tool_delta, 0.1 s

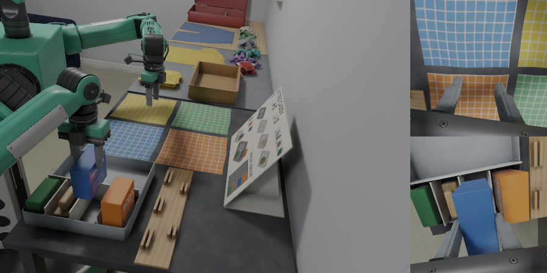R -245 521 653, 1 100 -1, 99 -1 -13, 47. L -141 547 1089, 0 100 1, 28 0 96, 49. Base. Camera 1523, 6 53 84, 99 -11 0

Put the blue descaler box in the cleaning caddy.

R500500505500500500497 L500500500 B500500500
